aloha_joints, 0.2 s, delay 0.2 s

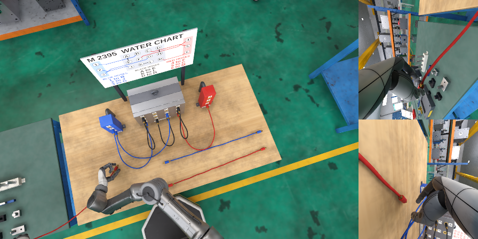R joints 86 -12 -106 69 42 -98 70, 595 184 54, 29 -72 -64, 93 37 0, 14, tips 15 29 134, 17 72 136, 7 47 80, -11 43 71. L joints 72 127 -123 129 -10 -47 66, 367 694 184, 2 77 -64, -100 3 0, 2, tips 17 -38 134, 20 -64 136, 7 -49 68, -11 -47 60. Torso joints 730. Base. Camera 459 -161 1350, 23 -8 -97, -30 -95 1
[1.253, 2.210, -2.155, 2.253, -0.177, -0.818, 1.149, 0.02, 0.017, -0.038, 0.134, 0.020, -0.064, 0.136, 0.007, -0.049, 0.068, -0.011, -0.047, 0.060, 1.509, -0.209, -1.843, 1.196, 0.740, -1.709, 1.225, 0.13, 0.015, 0.029, 0.134, 0.017, 0.072, 0.136, 0.007, 0.047, 0.080, -0.011, 0.043, 0.071, 0.730, 0.000, 0.000, 0.000]

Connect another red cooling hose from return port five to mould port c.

[1.253, 2.210, -2.155, 2.253, -0.176, -0.817, 1.148, 0.00, 0.025, -0.060, 0.126, 0.021, -0.041, 0.127, 0.007, -0.049, 0.068, -0.011, -0.047, 0.060, 1.413, -0.143, -1.816, 1.304, 0.501, -1.617, 1.101, 0.14, 0.016, 0.029, 0.134, 0.017, 0.072, 0.136, 0.007, 0.047, 0.081, -0.011, 0.043, 0.071, 0.730, 0.000, 0.000, 0.000]
